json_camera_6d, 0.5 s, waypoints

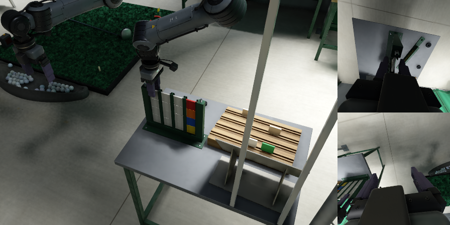R -474 -140 1094, 6 69 72, -90 -28 34, 94. L -59 -89 1195, 5 69 72, 43 -66 61, 32. Base. Camera 1022, -6 -69 -72
{"right": {"position": [-0.474, -0.140, 1.094], "rotation": [-0.432, 0.667, -0.607, -0.900, -0.278, 0.335], "gripper": 0.094}, "left": {"position": [-0.059, -0.089, 1.195], "rotation": [-0.901, -0.281, 0.332, 0.432, -0.665, 0.610], "gripper": 0.032}, "base": [0.000, 0.000, 0.000]}

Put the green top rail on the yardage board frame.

{"right": {"position": [-0.474, -0.140, 1.094], "rotation": [-0.432, 0.667, -0.607, -0.900, -0.278, 0.335], "gripper": 0.094}, "left": {"position": [-0.036, -0.131, 1.183], "rotation": [-0.900, -0.277, 0.338, 0.433, -0.667, 0.607], "gripper": 0.032}, "base": [0.000, 0.000, 0.000]}
